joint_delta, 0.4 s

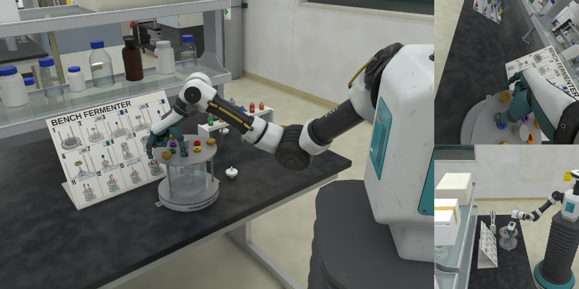R joints 30 26 94 35 -87 -11, 558 -353 189, 0 1 -100, 97 26 0, 54, tips 15 0 124, 15 94 125, 6 44 74, -10 39 64, -22 40 57. Torso joints 448. Base. Camera 216 544 710, 18 -87 -46, -98 -19 -4

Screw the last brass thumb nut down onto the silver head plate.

R492507512507499506499t500500500i500501500m500500500r500501501l500500502 B500500500
